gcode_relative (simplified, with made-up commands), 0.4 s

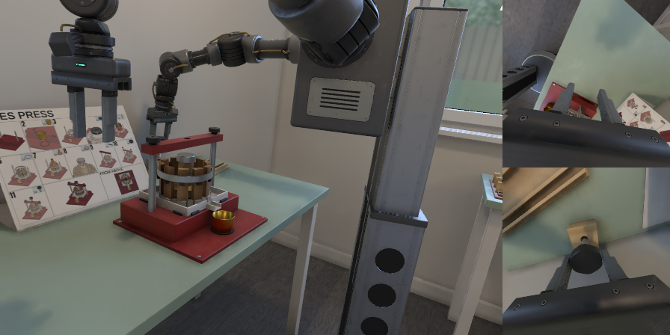R 700 -335 892, 16 -7 -98, 37 93 0, 55. L 429 369 1055, 0 0 -100, 100 2 0, 44. Base. Camera 47 845 1174, 22 -94 -27, -96 -25 9

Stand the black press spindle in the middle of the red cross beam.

T1 G91 G1 X-31.4 Y43.9 Z78.1 A-0.2 B0.0 C23.1 S45.3
